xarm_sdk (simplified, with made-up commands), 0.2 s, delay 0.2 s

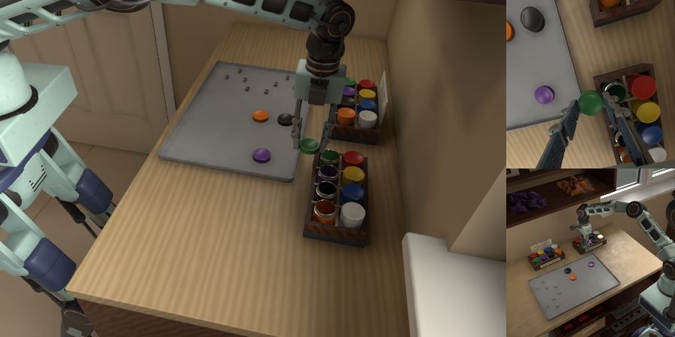R 676 88 97, 1 0 -100, 100 -9 1, 45. Base. Camera 613 -589 637, -7 72 -69, 99 12 3
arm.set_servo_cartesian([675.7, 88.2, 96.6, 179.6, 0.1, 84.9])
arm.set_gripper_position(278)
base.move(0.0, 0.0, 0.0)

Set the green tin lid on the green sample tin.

arm.set_servo_cartesian([695.3, 86.5, 101.4, 179.3, 0.0, 67.4])
arm.set_gripper_position(218)
